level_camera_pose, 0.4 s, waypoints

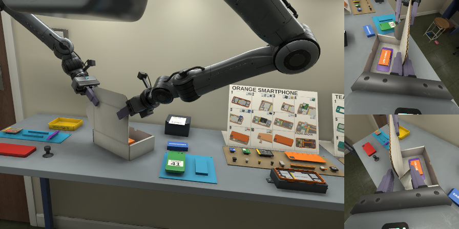R -148 272 817, -65 57 50, 60 -1 80, 45. L -279 261 910, 65 58 -49, -60 0 -80, 6. Base. Camera 458, 2 31 95, 100 -7 0
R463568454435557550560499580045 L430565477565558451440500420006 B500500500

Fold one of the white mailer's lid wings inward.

R461563454435557550560499580045 L431565477565558451440500420000
